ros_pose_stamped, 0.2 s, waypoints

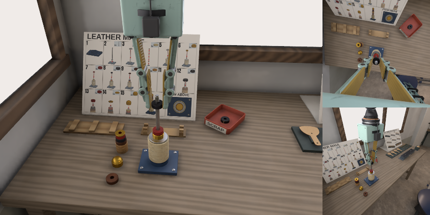R 654 691 227, 0 0 -100, -1 -100 0, 28. Camera 113 623 562, 83 9 -56, 10 -100 -2
pose: {position: {x: 0.6540, y: 0.6914, z: 0.2271}, orientation: {x: 1.000, y: -0.003, z: -0.002, w: 0.002}}
gripper: {position: 0.0281}

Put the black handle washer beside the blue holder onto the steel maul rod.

pose: {position: {x: 0.6542, y: 0.6918, z: 0.1645}, orientation: {x: 1.000, y: -0.005, z: 0.000, w: -0.003}}
gripper: {position: 0.0008}
